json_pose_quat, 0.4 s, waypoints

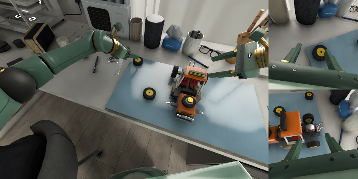R 484 -376 131, 50 48 -72, 84 -48 26, 68. L 707 -81 63, 36 -70 -62, -89 -46 0, 68. Base. Head -9 56. Camera 211 -12 459, 55 -9 -83, -16 -99 0
{"right": {"position": [0.484, -0.376, 0.131], "rotation": [0.072, -0.778, -0.503, -0.370], "gripper": 0.068}, "left": {"position": [0.707, -0.081, 0.063], "rotation": [0.226, 0.769, -0.470, 0.369], "gripper": 0.068}, "base": [0.000, 0.000, 0.000], "head": [-0.163, 0.977]}

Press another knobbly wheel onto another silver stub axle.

{"right": {"position": [0.503, -0.335, 0.225], "rotation": [0.074, -0.777, -0.504, -0.370]}, "left": {"position": [0.687, -0.112, 0.054], "rotation": [0.278, 0.707, -0.534, 0.370]}}
